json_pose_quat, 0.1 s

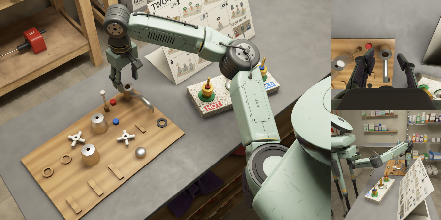R 781 -43 91, 0 0 -100, -10 -99 0, 60. Base. Camera 172 435 943, 40 -44 -80, -75 -66 -1
{"arm": {"position": [0.781, -0.043, 0.091], "rotation": [0.002, 0.999, -0.052, 0.001], "gripper": 0.060}, "base": [0.000, 0.000, 0.000]}

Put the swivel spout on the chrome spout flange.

{"arm": {"position": [0.781, -0.043, 0.084], "rotation": [0.001, 0.999, -0.052, 0.001]}}
